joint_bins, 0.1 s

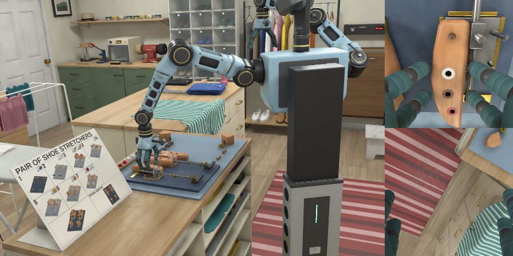R joints 134 -14 -120 35 147 -105 -45, 469 62 1375, 0 0 -100, 0 100 0, 112, tips 19 -66 131, 19 66 131, -19 66 131, -19 -66 131. L joints 15 120 -96 92 -18 28 74, 63 672 945, 2 0 -100, -88 48 -2, 40, tips 19 28 131, 19 -28 130, -19 -28 131, -19 28 131. Torso joints 827. Base. Camera -1503 590 1605, 95 -7 -31, -9 -99 -5

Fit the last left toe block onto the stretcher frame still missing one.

128 128 128 128 128 128 128 255 128 128 128 128 128 128 128 128 128 128 128 128 127 134 130 131 128 131 128 94 128 128 128 128 128 128 128 128 128 128 128 128 128 128 128 128
